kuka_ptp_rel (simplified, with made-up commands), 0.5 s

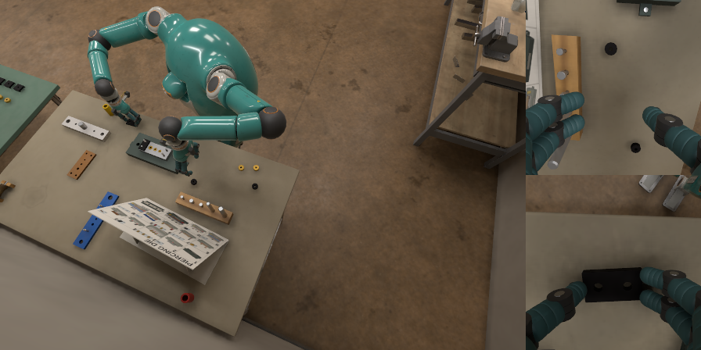R joints 71 54 -62 117 77 -92 -49, 395 -141 871, 0 0 -100, -57 82 0, 48, tips 0 -33 146, 12 32 146, -12 32 147. L joints 68 116 -41 131 -63 88 -110, 291 368 1070, 0 0 -100, -87 -50 0, 52, tips 0 35 146, 12 -34 146, -12 -34 147. Torso joints 469. Base. Camera 337 903 1983, -23 -33 -92, -79 61 -2

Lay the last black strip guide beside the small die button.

R: PTP_REL {A1 0.22, A2 0.05, A3 0.17, A4 0.11, A5 0.28, A6 -0.21, A7 0.11}
R: GRIP(21.8)
R: SET_thumb({thumb_x 0.0, thumb_y 9.8, thumb_z -1.8})
R: SET_index({index_x 0.0, index_y -8.8, index_z -1.0})
R: SET_middle({middle_x 0.0, middle_y -8.9, middle_z -1.1})
L: PTP_REL {A1 0.01, A2 0.05, A3 0.00, A4 0.02, A5 0.02, A6 -0.02, A7 -0.02}
L: GRIP(51.9)
